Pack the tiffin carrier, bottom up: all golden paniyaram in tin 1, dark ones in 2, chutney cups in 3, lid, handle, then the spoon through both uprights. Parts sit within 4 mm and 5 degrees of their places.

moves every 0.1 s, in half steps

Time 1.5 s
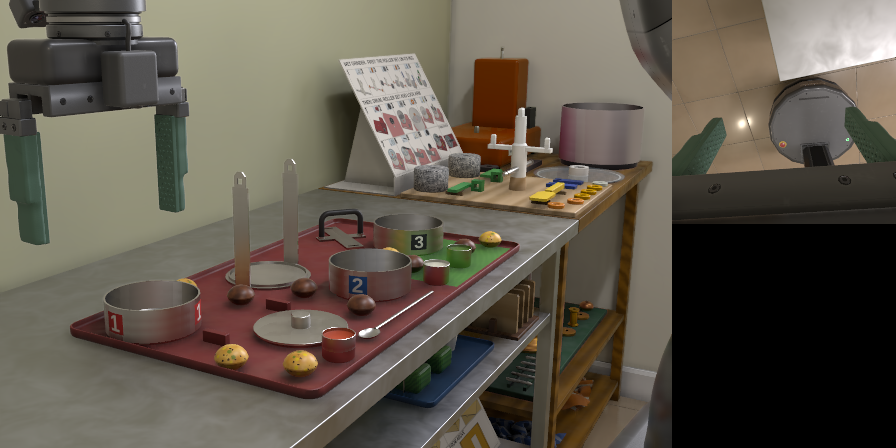C514 R464536393500600500561500579110e534424364

R502498501
B501498500
B503493500
R502500501 B505487499
B508480499
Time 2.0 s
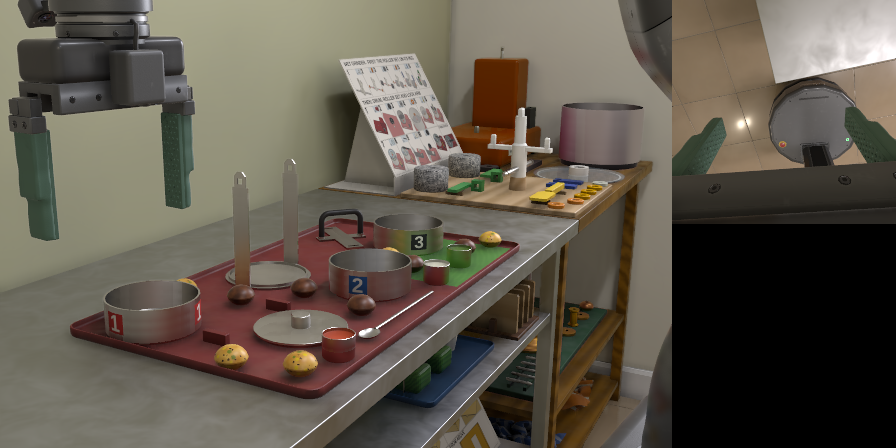C514 R465536397500600500561500579110e534424367

B511473498
B513466498
B515461498
B517456498
B519451497
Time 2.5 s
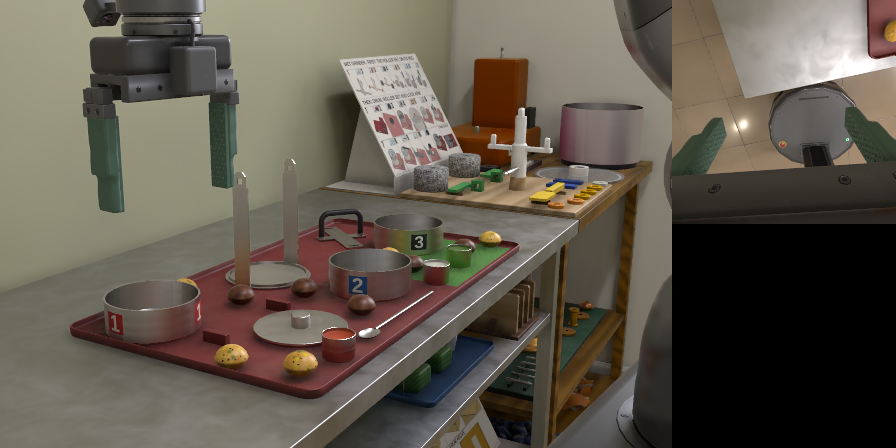C514 R471536419500600500562500579110e540424386

B521447496
B523443496
B524439496
B525436497
B525435496
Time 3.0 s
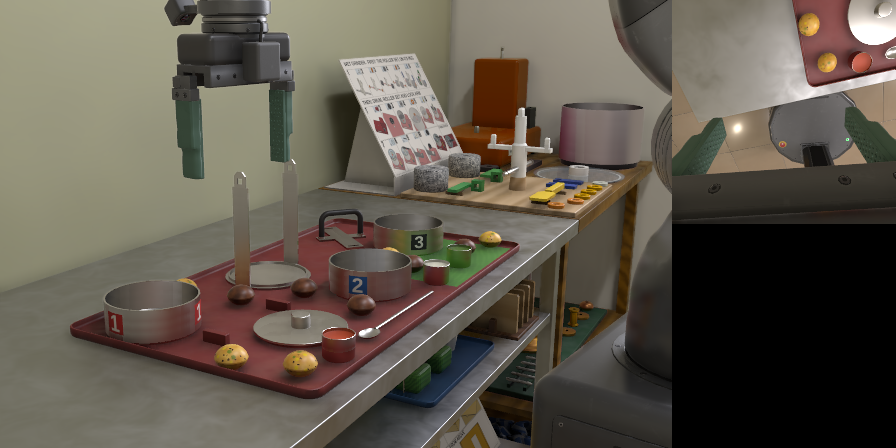C514 R482536455500600500563500578110e550424420

B526434496
B526433496
B526432496
B526433496
B526435496
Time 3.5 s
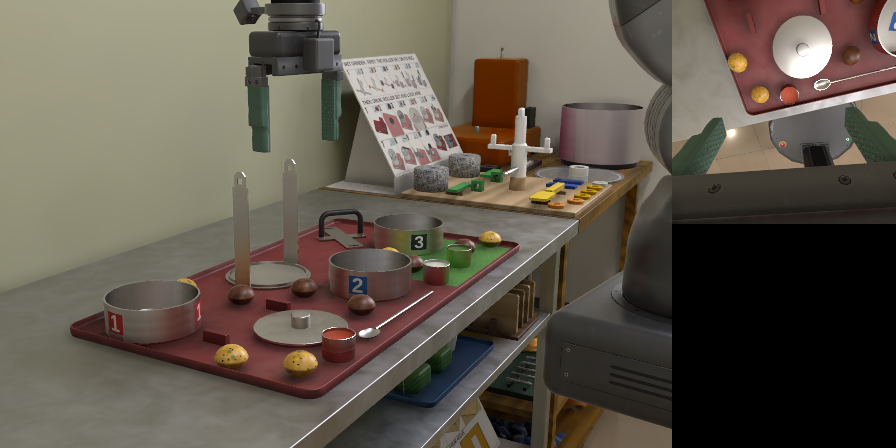C514 R495536494500600500564500577110e562424458

B525437496
B523440496
B522443497
B521447497
B519451497
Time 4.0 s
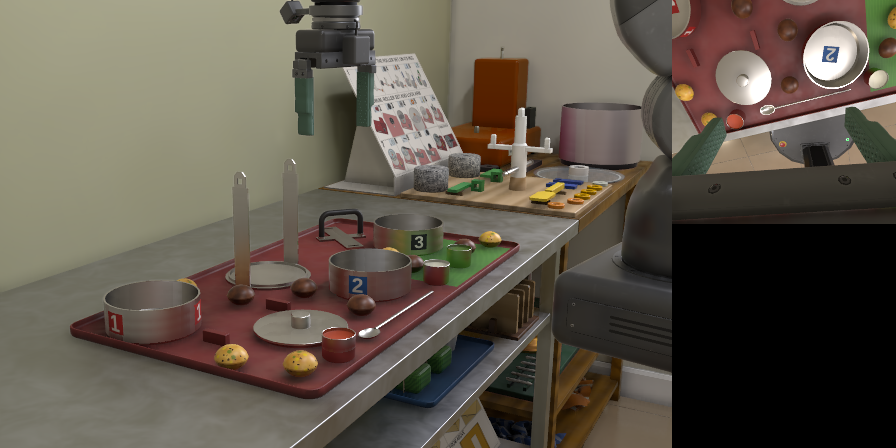C514 R506536527500600500565500576110e573424491

B517457497
B515462498
B513468499
B510474499
B508481499
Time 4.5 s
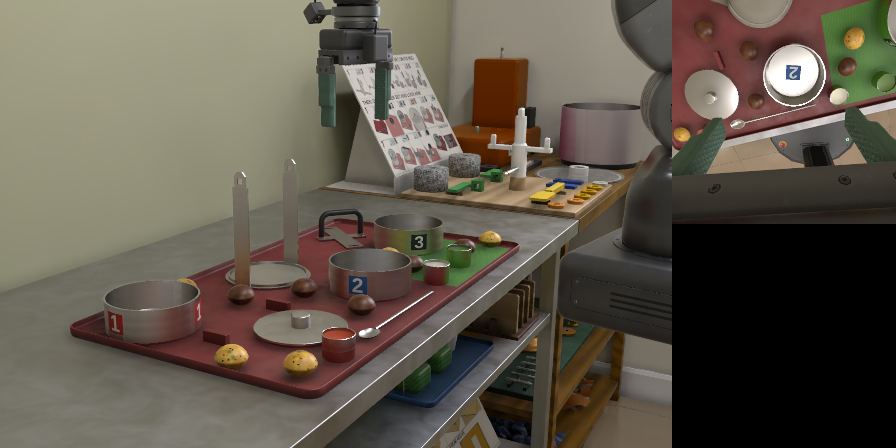C514 R513536546500600500565500576110e580424511

B505487499
B502494499
hold
hold
hold
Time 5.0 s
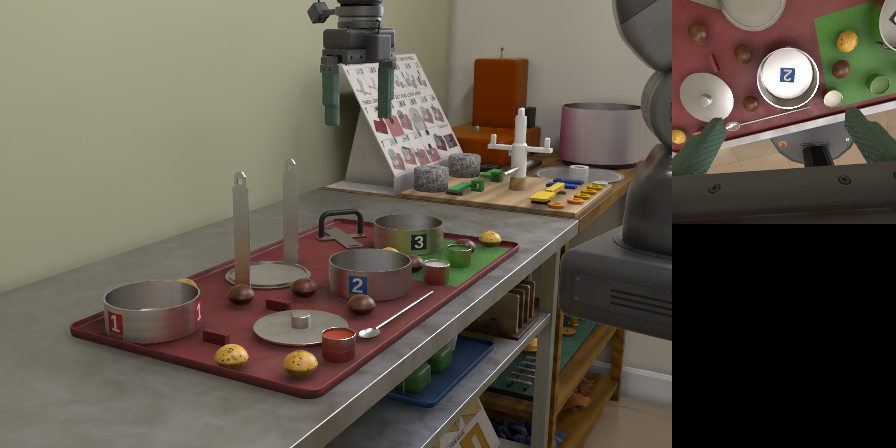C514 R514536548500600500566500576110e582424515

hold
hold
E512509
E539528
E572553
E600573
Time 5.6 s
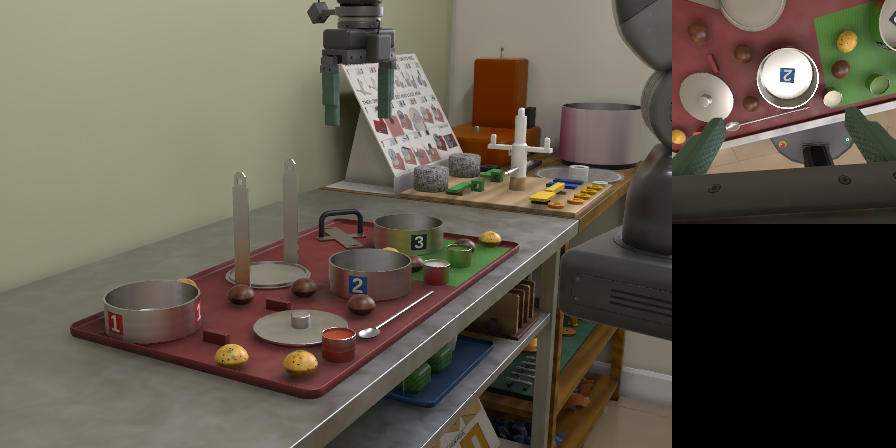C514 R514536549500600500566500575110e582424515

E611582
E603575
E575555
hold
hold
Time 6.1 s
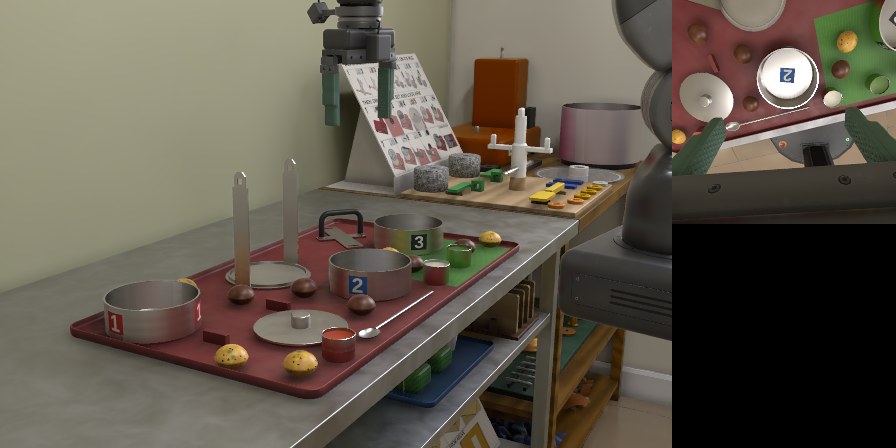C514 R514536549500600500566500575110e582424515

hold
hold
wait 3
R505506506501500502460
R510516518501500502460
R516534534503500503460
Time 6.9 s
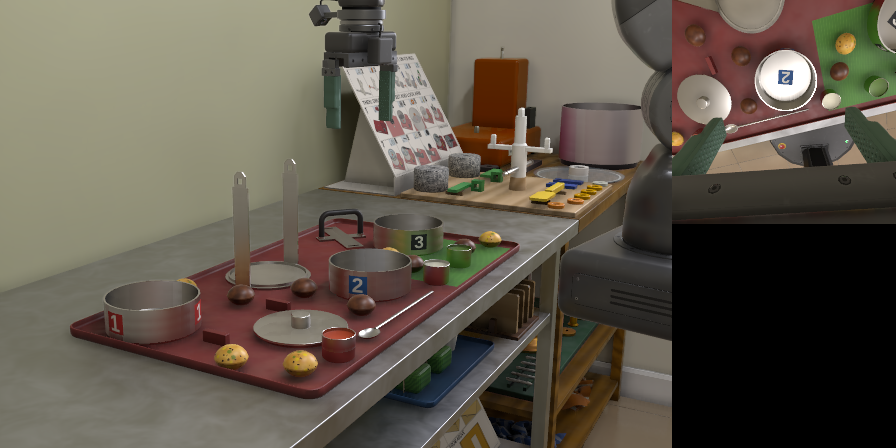C514 R514538550499600501566500576110e581424516

R520550548504500505500
R523564557505500506460
R526574562507500508474
R528578563507500508500
R526578562507500508500
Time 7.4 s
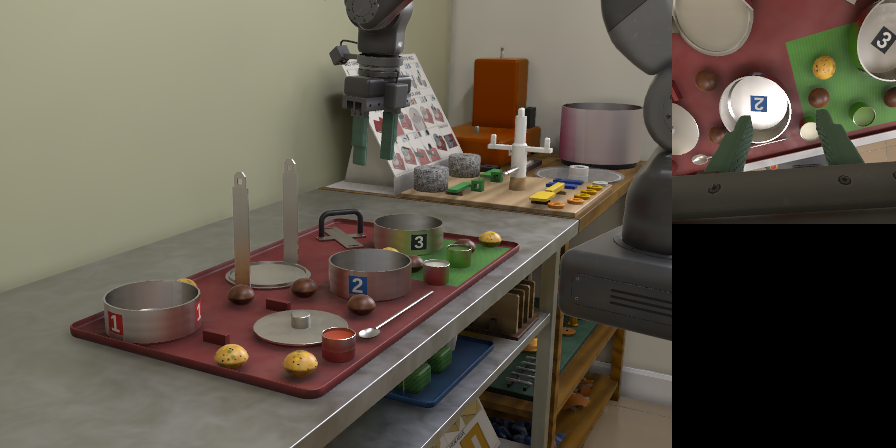C514 R520556565494600505565500576058e573429524

R527580559507500508500
R527578559508500506500
R526572552508500506500
R521564540505500506500
R514548525504500505500
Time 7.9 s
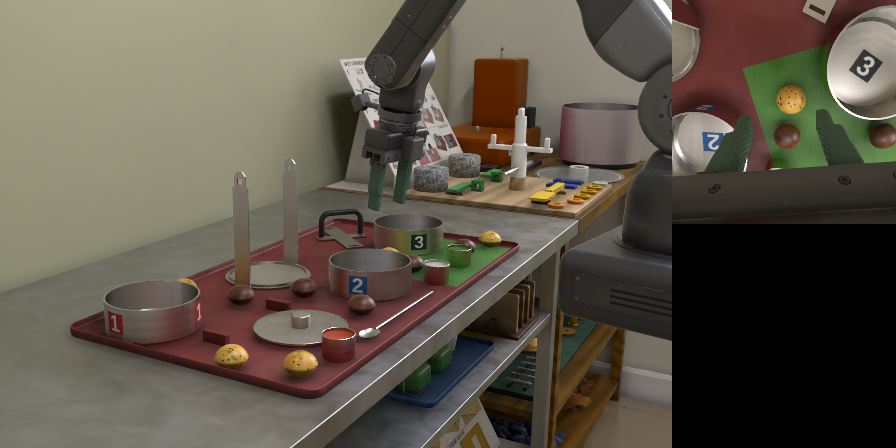C514 R527576580488599510565500576058e563438538

R506530510
R503512503
hold
hold
R502498499
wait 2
R502498499
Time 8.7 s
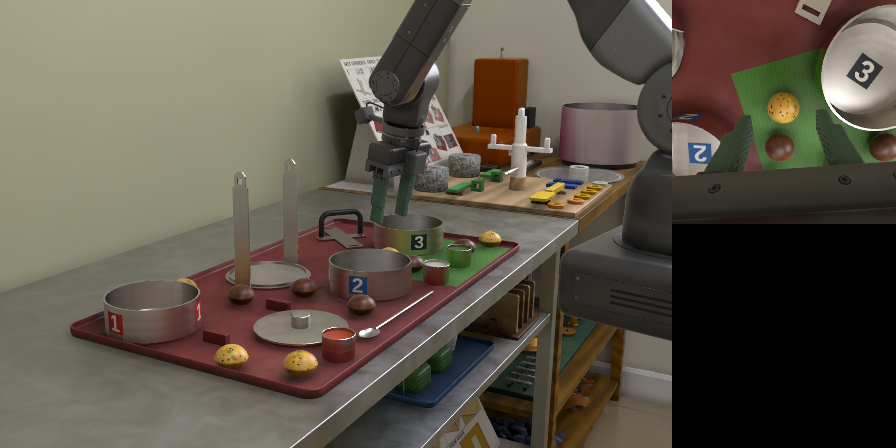C514 R527580582487599511565500576058e560441541

R503498497
hold
R502498499
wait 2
R502508499
R502520499
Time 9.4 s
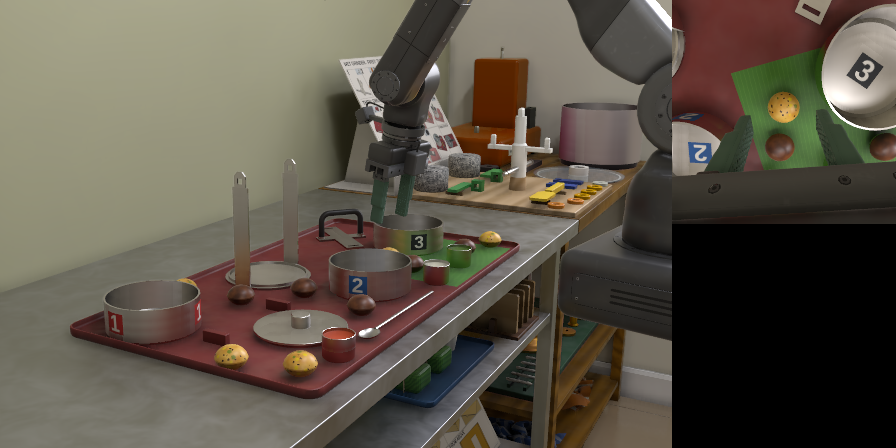C514 R527581582487599511565500576058e560441541

R502538499
R502554496
R502562496
R503560497
R502544499
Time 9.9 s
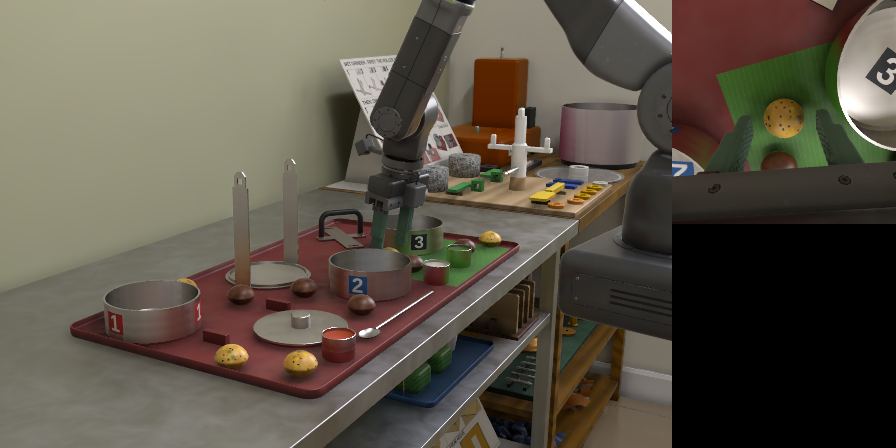C514 R527595581487599511565500576058e551451546

R502526499
R502510499
hold
hold
R502498499501500502481
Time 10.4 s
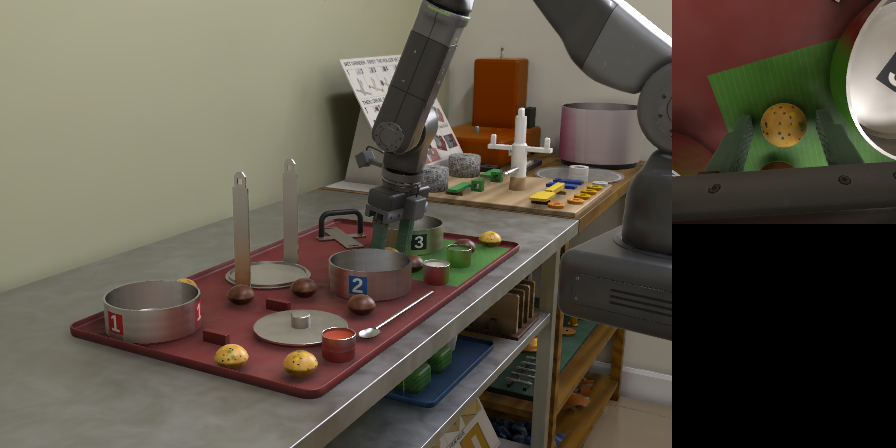C514 R527599581487599511565500576058e548454547

hold
R502498499500500500500
hold
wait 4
R503500500500500500497
hold
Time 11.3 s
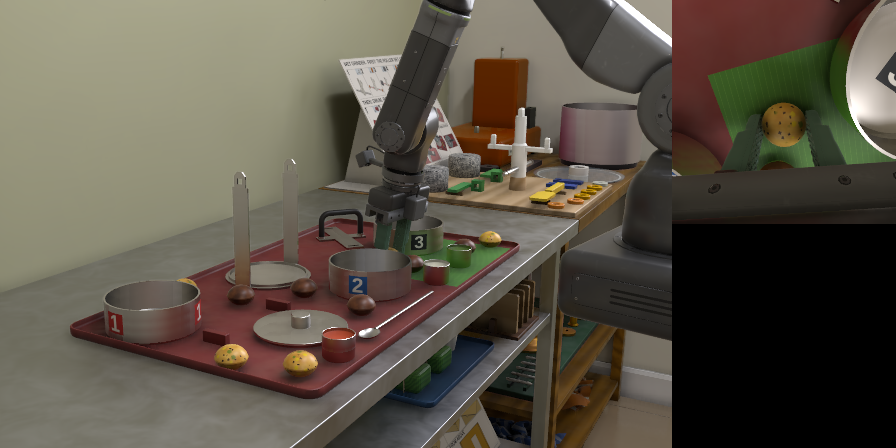C514 R527599581487598511565500576039e549453547

hold
hold
R500500500
hold
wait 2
R502486499
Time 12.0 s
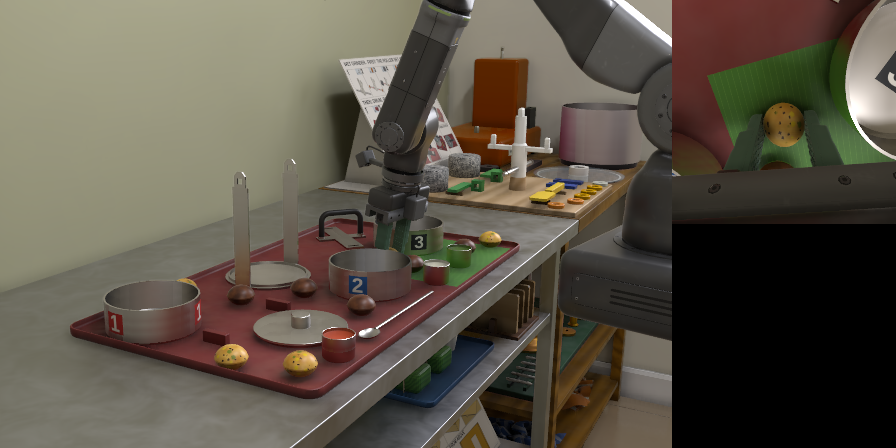C514 R527598581487599511565500576036e549454547

R500472500500504500500
R497452497500514500500
R492440491500526500500
R483436480500532500500
R474442472500536500500
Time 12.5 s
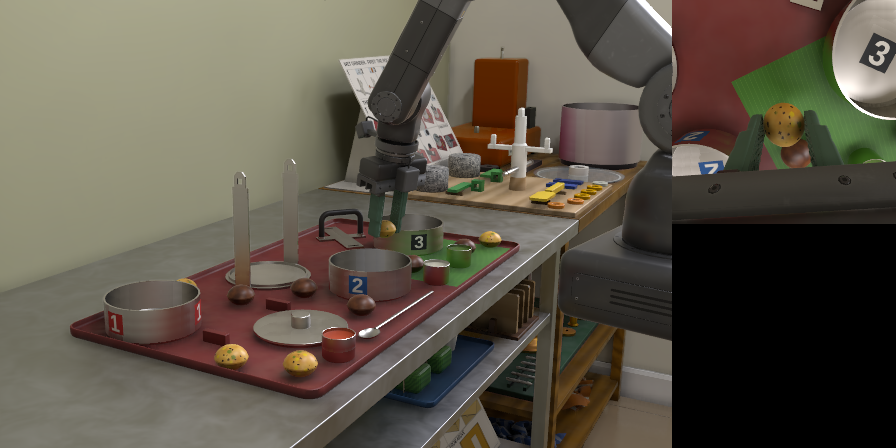C514 R524585578490599514579500561036e555445540

R463450466500538500500
R456458461500538500500
R451466455500538500500
R446472449501538502500
R442480444500538500500
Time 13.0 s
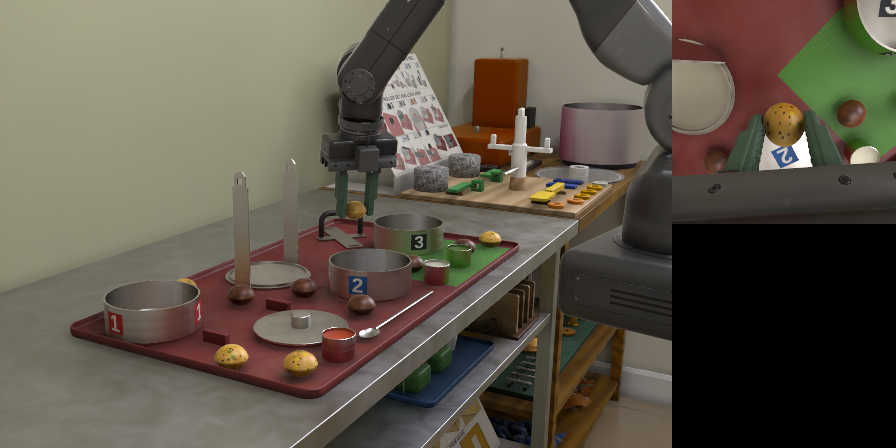C514 R511575566495598517596500529036e555440528

R438484443500538500500
R435488440498540501500
R433490437498538501500
R431492435500538500500
R431494435501538502500
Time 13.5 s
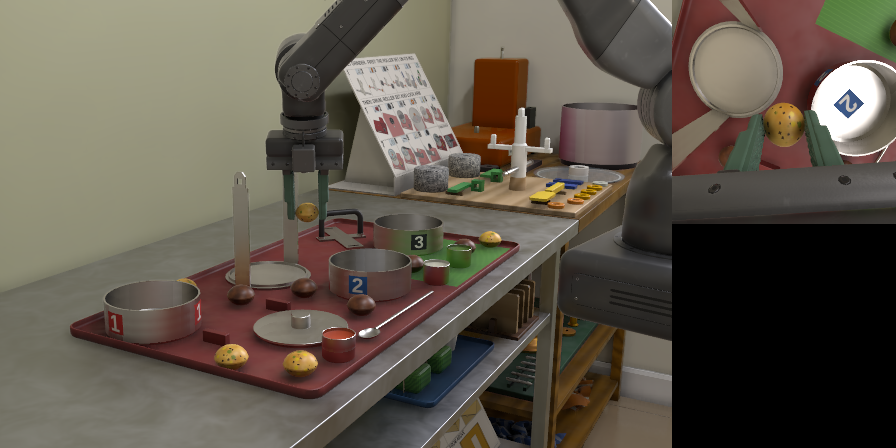C514 R492573550502598518600499493036e547444517

R433498437500538503500
R433500437498538501500
R433502437500538500500
R433504437500538500500
R434508438498538501500
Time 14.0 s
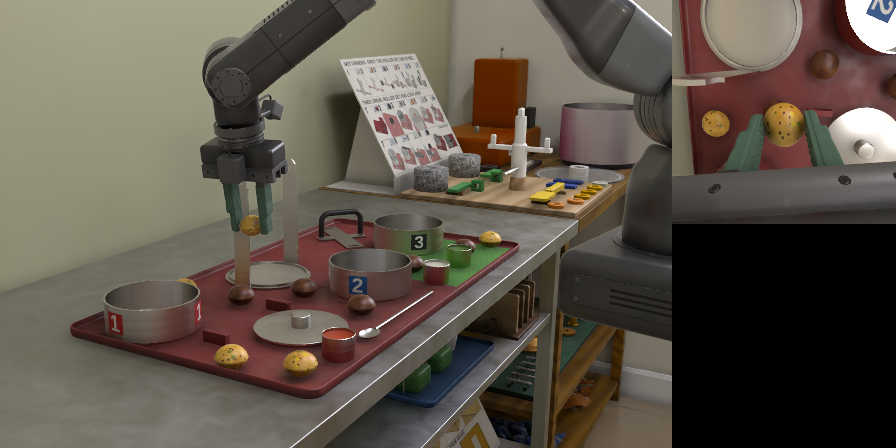C514 R473573532508598516591500458036e537453507

R434514438498538501500
R434522438500538500500
R435526440501536502500
R441528443500534503500
R448526452498530501500
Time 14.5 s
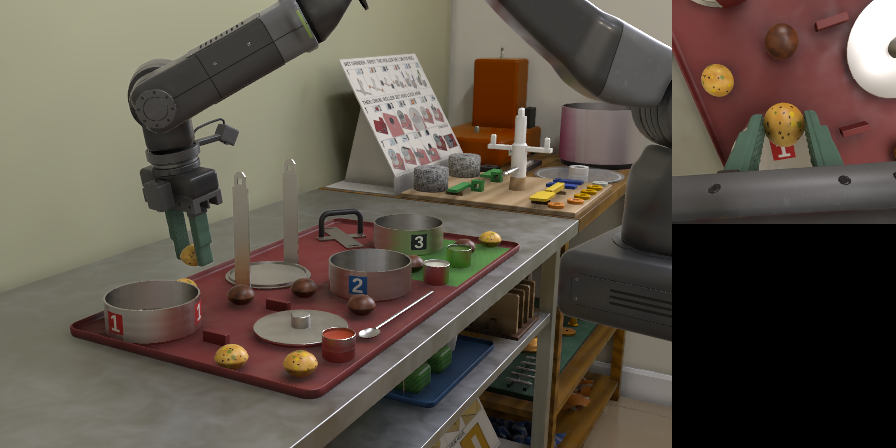C514 R456580516512598513571500430036e526469499

R464520465498522501500
R479510479500514500500
R492502491
hold
R503498500
hold
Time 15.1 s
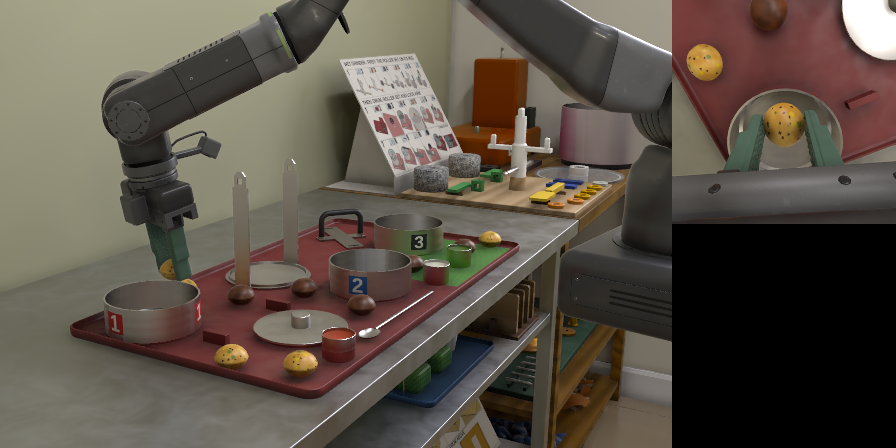C514 R451583512514598511565500424036e522477497

hold
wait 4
R501506502500504503500
R501516502500506503500
R504532502500508500500
R504542502500508500500
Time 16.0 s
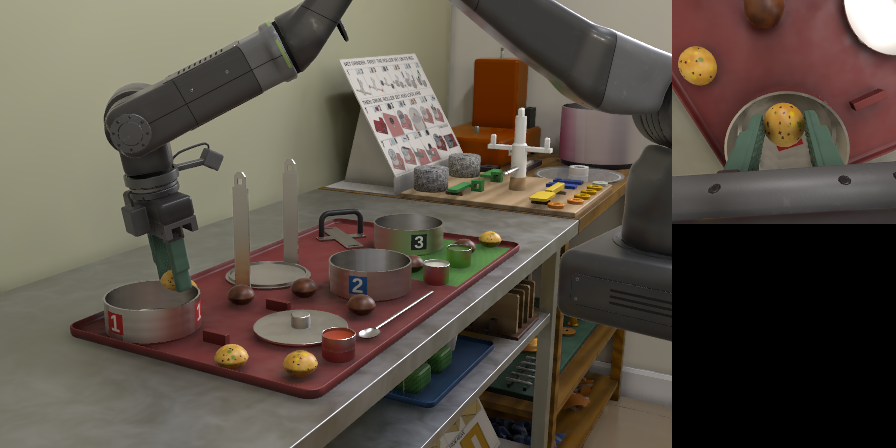C514 R451588512514598511561500421036e521479497

R505546503
R505540503
R504530502
R503520500500500500507
R503510500
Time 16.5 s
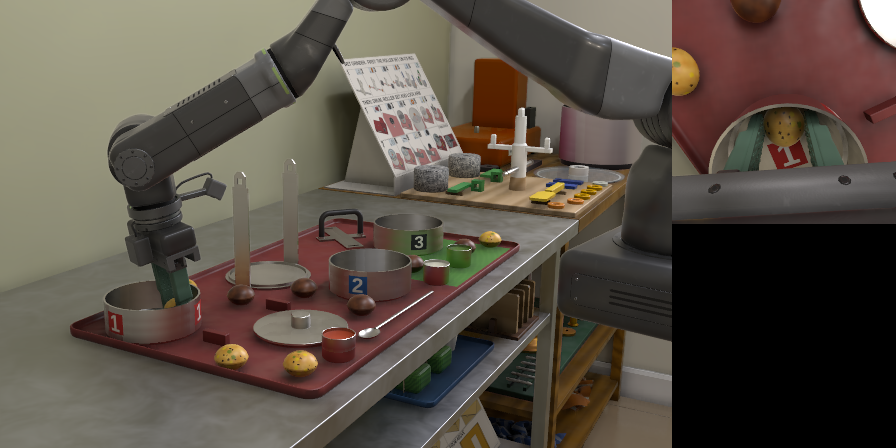C514 R452597512514598511560500420036e518484497

hold
hold
hold
hold
hold
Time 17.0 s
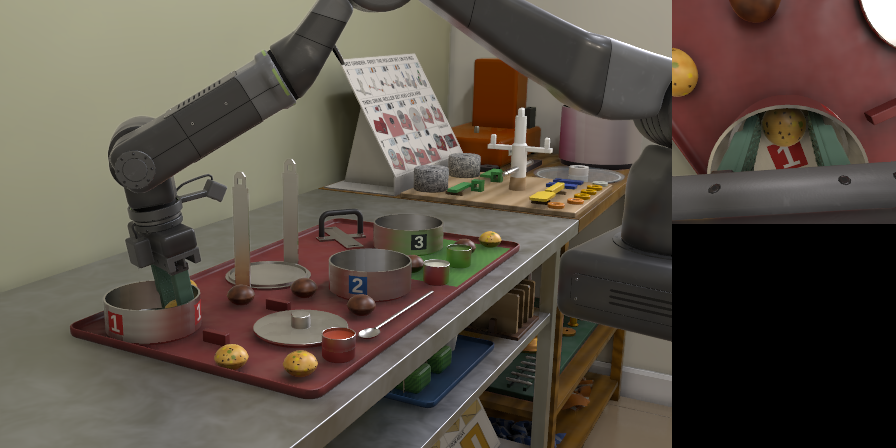C514 R452598513514598511561500420043e518485497

R503486500
R503472500
R503454500
R502442499500498500513
R508444491500494500500
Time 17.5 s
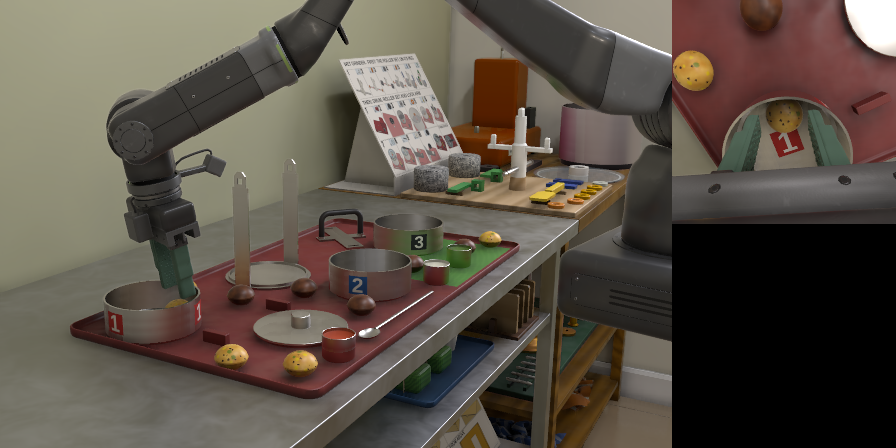C514 R452587512514598511561500421043e520479497

R514454480500488500500
R527464461500482500500
R539470441500480500500
R548480427500476500500
R553492418500474500500
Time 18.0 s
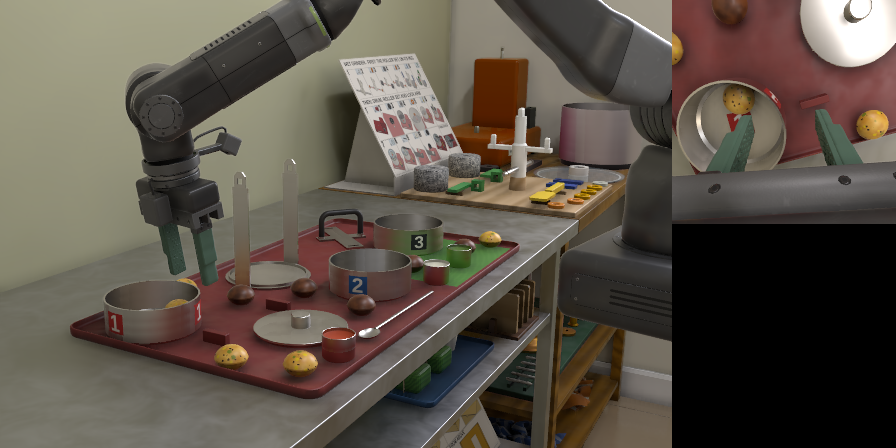C514 R461580498511598513575500434056e528468490

R556502415500474500500
R555508416500476500500
R548510424500478500500
R542508435500480500500
R532506454500486500500
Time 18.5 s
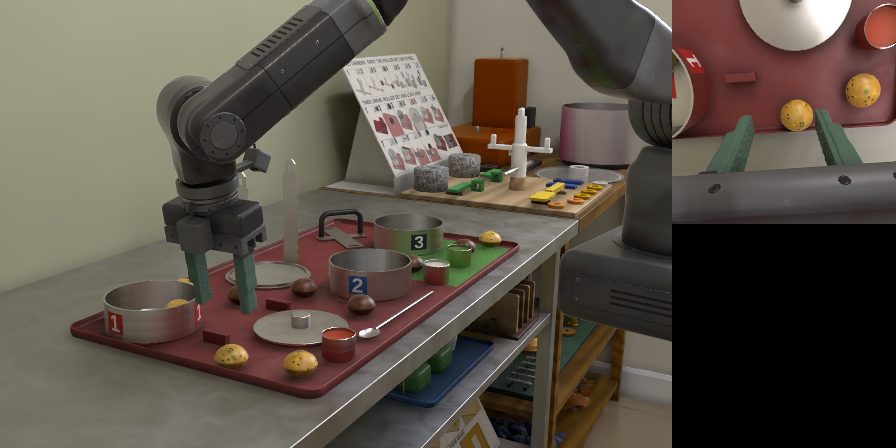C514 R473582477508598516587501451056e535462477

R521504472499492498500
R510502487497496500500
hold
R501498502500500500500
hold
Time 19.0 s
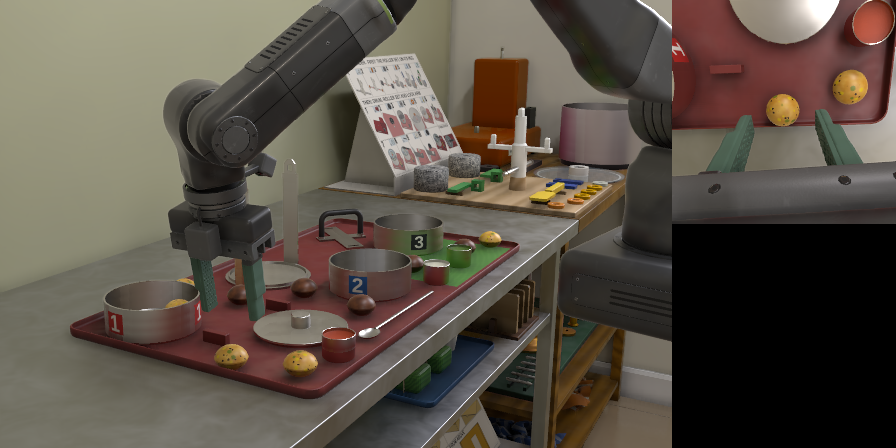C514 R475583475508598515589500453056e537461474

hold
R501506502
R501516502
R500532500
R497546500
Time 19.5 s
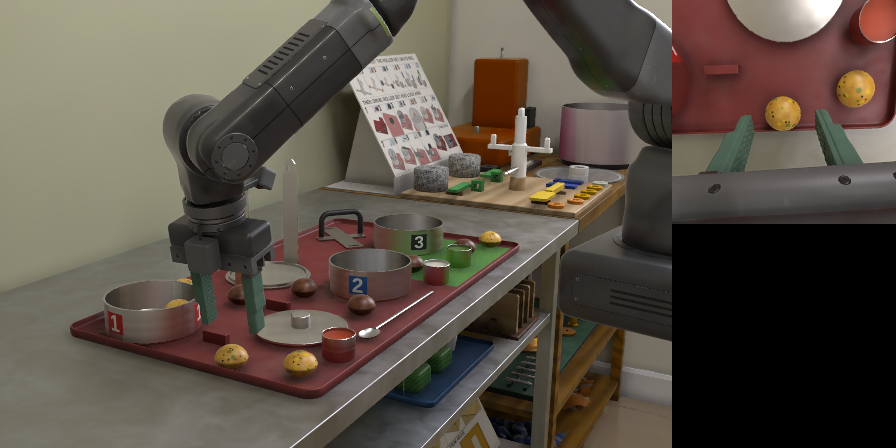C514 R475588475508598515588500453056e535463474

R497552500
R501550502
R503538500
R503522500
R501510502
